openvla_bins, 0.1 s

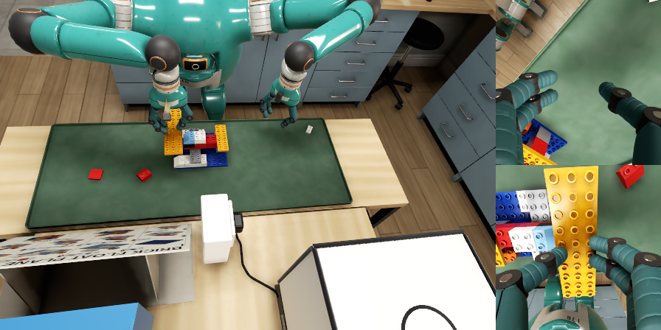R -208 -107 821, -13 54 83, -98 5 -19, 22, tips 0 -20 145, 12 19 146, -12 19 147. L 88 -148 936, -16 51 85, 76 61 -22, 44, tips 0 31 146, 12 -30 146, -12 -30 146. Base. Camera 778, 12 -54 -83

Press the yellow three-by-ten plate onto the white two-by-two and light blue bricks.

137 128 130 128 128 130 16 128 128 128 128 128 128 128 128 128 148 127 136 128 124 119 90 128 128 128 128 128 128 128 128 128 128 128 128
